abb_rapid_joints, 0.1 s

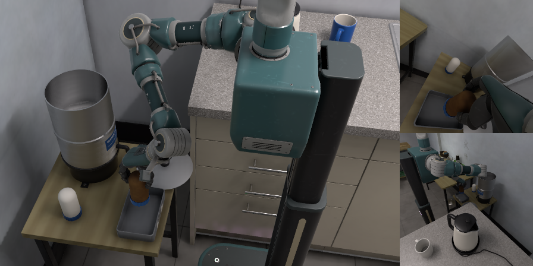R joints 75 14 -119 125 34 -101 137, 354 27 177, 0 0 -100, 96 -29 0, 43, tips 15 18 124, 24 76 125, 7 75 125, -10 43 56, -22 42 51. Torso joints 769. Base. Camera 84 771 1189, 9 -68 -72, -99 -15 2
MoveAbsJ [75.3,13.7,-118.8,124.5,33.8,-100.8,137.5], vmax, fine, tool0;
g_MoveTo 42.7;
Set_thumb [15.2,18.1,124.4];
Set_index [24.2,76.3,125.4];
Set_middle [7.1,75.4,125.2];
Set_ring [-10.2,42.6,55.5];
Set_little [-21.9,41.6,50.8];
Set_torso [769.0];
Set_base [0.0,0.0,0.0];

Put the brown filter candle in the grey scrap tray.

MoveAbsJ [70.8,12.2,-120.3,119.1,32.2,-100.8,141.3], vmax, fine, tool0;
g_MoveTo 27.6;
Set_thumb [18.4,54.3,112.3];
Set_index [21.9,56.8,120.6];
Set_middle [6.8,58.5,119.3];
Set_ring [-10.3,42.9,55.2];
Set_little [-21.4,41.1,51.4];
Set_base [-0.1,0.0,0.0];
